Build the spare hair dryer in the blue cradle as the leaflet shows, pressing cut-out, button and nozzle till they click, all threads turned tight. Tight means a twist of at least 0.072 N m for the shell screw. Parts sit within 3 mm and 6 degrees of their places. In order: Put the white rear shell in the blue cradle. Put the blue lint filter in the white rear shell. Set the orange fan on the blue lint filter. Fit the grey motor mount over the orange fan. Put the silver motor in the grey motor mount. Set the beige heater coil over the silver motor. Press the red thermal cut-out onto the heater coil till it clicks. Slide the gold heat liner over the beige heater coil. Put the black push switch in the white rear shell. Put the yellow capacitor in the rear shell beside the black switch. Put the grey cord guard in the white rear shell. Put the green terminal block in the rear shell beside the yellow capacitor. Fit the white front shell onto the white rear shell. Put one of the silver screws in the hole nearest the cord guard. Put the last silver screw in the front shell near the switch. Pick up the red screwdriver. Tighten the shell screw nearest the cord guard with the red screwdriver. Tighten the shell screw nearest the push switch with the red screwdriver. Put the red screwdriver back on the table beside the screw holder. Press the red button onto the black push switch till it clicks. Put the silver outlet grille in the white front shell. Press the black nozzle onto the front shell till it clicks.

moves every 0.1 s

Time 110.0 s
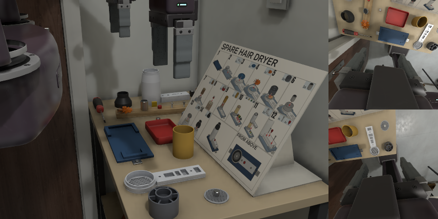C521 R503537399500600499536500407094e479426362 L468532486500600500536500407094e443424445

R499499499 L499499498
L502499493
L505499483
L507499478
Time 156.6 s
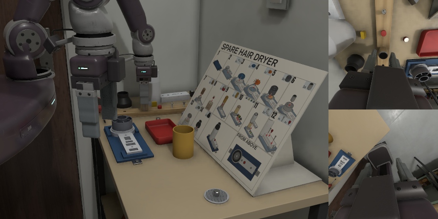C521 R471560386500600500478500403071e419456385 L482595524500600500507500400040e451478504

L499510499
L499502500
hold
hold
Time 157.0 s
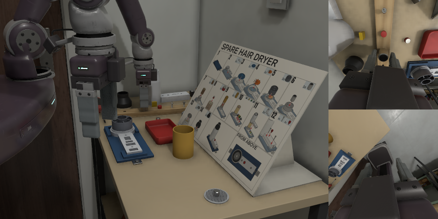C521 R471560386500600500478500403071e419456385 L482598524500600500507500400040e452480505

L499499499500500500460
hold
hold
hold
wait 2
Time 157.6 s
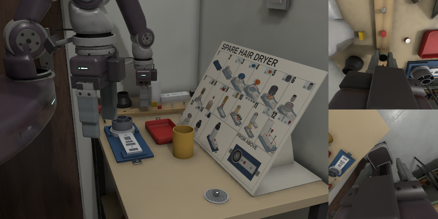C521 R471560386500600500478500403071e419456385 L482598523500600500507500400026e452480505

L500488500
L499475498
L496466491
L492463481
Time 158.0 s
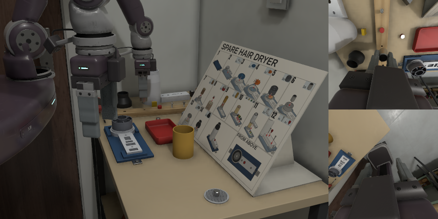C521 R471560386500600500478500403071e419456385 L481587521501600500507500400026e447474502

L488471467
L485483456
L483489451
L483491450
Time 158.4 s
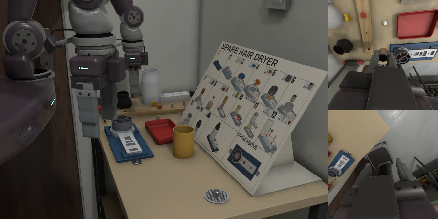C521 R471560386500600500478500403071e419456385 L475579502501600501507501400026e438466490

L482492450
L483494452
L486505461
L489517472
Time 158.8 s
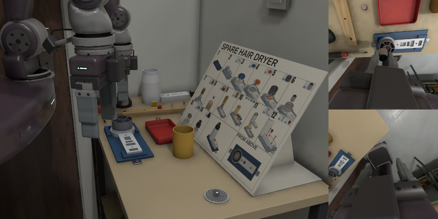C521 R471559386500600500478500403071e419456385 L469580483501600501507501400026e432463481

L494519485
L498516495
L499511499
L500505500
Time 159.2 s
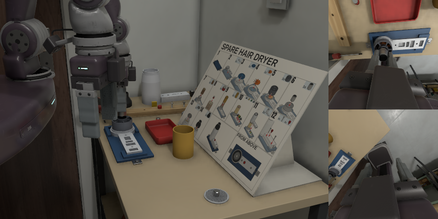C521 R471560386500600500478500403071e419456385 L469586481500600500507500400026e438466479

L499501500
hold
hold
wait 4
L499502500
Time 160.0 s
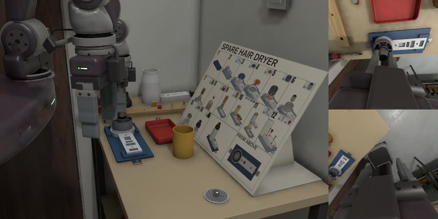C521 R471560386500600500478500403071e419456385 L469587481500600500507500400026e438466479

L499504500500500501500
L500505500
L500505500
hold
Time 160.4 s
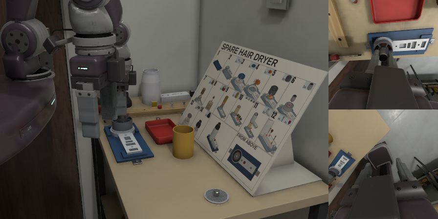C521 R471560386500600500478500403071e419456385 L469589481499600500507500400026e441468480

hold
hold
L499505499
L499510499
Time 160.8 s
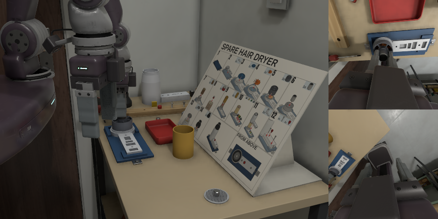C521 R471560386500600500478500403071e419456385 L469591481499600500507500400026e442469479

L500507500
hold
hold
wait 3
L500500500499500500510
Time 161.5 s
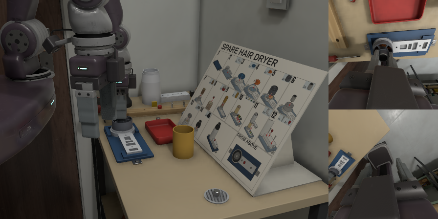C521 R471560386500600500478500403071e419456385 L469592481499600500507500400026e443469479

hold
hold
hold
hold
hold
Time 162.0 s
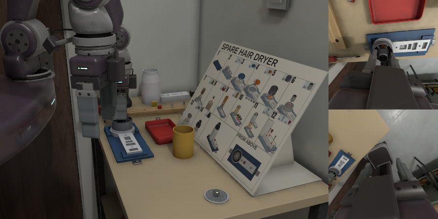C521 R471559386500600500478500403071e419456385 L469592481499600499507499400036e443470480

L499489500
L499477501
L502467504501500499500
L507463509501499499500
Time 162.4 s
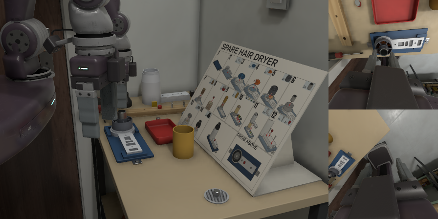C521 R471560386500600500478500403071e419456385 L469583481500600500507500400036e435464480

L519473520500497498500
L532486532500496496500
L538495538501496495500
L539499540501495495504
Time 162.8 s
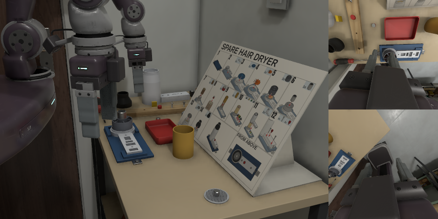C521 R471560386500600500478500403071e419456385 L483575496506600500513499401039e435463485

L538499540502495494500
L538499540502496494504
L538499539502496495500
L538500539502496495504
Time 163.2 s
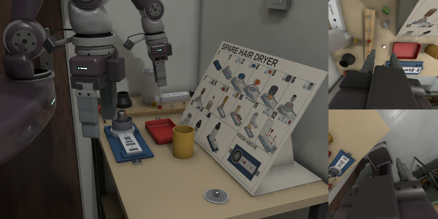C521 R471560386500600500478500403071e419456385 L500575513513599502519500402048e444469493

L538500540502496495500
L538499540502496495505
L538499540502496494500
L538499540502496494504
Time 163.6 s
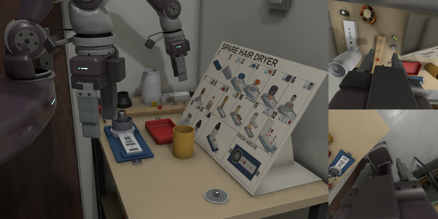C521 R471560386500600500478500403071e419456385 L516575531519598505525500403057e453477501

L538499540502496494500
L537500539502495494504
L536504538502495495500
L533509534502496495500
